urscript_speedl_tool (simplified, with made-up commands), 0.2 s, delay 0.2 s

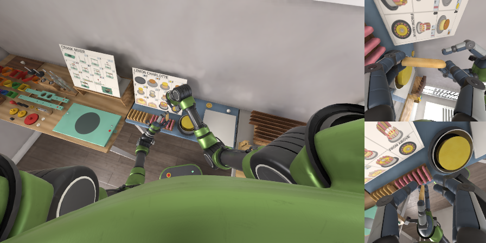R -55 724 432, 0 100 0, 77 0 -63, 32, tips 0 -25 145, 12 24 146, -12 24 146. L -107 774 391, 62 17 76, 11 -99 13, 79, tips 0 49 145, 12 -47 146, -12 -47 146. Base. Camera 933, 0 91 42, 100 0 0

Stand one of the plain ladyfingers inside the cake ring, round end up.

right: speedl(in_tool([0.001, -0.002, 0.001, 0.00, 0.00, 0.00]), a=5)
right: rq_move(192)
right: set_thumb([0.000, 0.000, 0.000])
right: set_index([0.000, 0.000, 0.000])
right: set_middle([0.000, 0.000, 0.000])
left: speedl(in_tool([-0.002, 0.000, 0.082, -0.01, -0.01, 0.01]), a=5)
left: rq_move(126)
left: set_thumb([0.000, 0.000, 0.000])
left: set_index([0.000, 0.000, 0.000])
left: set_middle([0.000, 0.000, 0.000])
set_base([0.000, 0.000, 0.00])
